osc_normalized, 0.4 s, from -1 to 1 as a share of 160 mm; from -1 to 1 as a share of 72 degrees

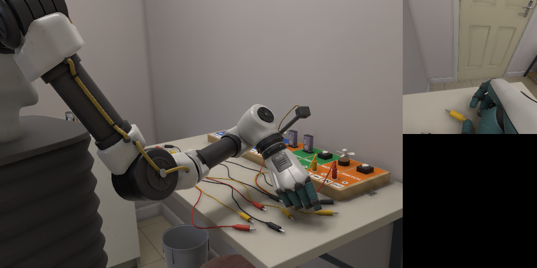R 408 -512 885, 29 -39 -87, -80 -60 0, 11, tips 17 28 107, 18 66 108, 7 43 74, -10 40 66, -21 39 59. Base. Camera -292 -756 1261, 76 59 -28, 60 -80 -5

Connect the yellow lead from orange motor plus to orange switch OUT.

[0.015, -0.029, -0.027, 0.002, -0.003, -0.022, 0.80, 0.000, 0.012, -0.003, 0.000, -0.009, -0.003, 0.000, 0.000, 0.000, 0.000, 0.000, 0.000, 0.000, 0.000, 0.000, 0.000, 0.000, 0.000]
